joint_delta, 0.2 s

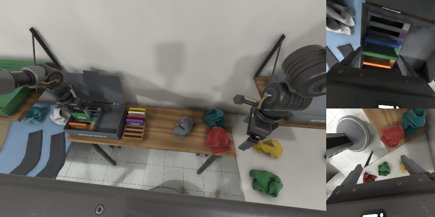R joints -58 146 41 137 -51 -1 112, 380 -270 302, 0 0 -100, 94 -34 0, 110. L joints 80 51 -119 66 -54 8 109, 520 530 102, 0 0 -100, 0 -100 0, 99. Torso joints 893. Base. Head 6 54. Camera 123 8 779, 58 6 -81, 10 -99 0

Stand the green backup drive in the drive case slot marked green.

R499500500500500499500500 L495497498495506501501489 B500500500
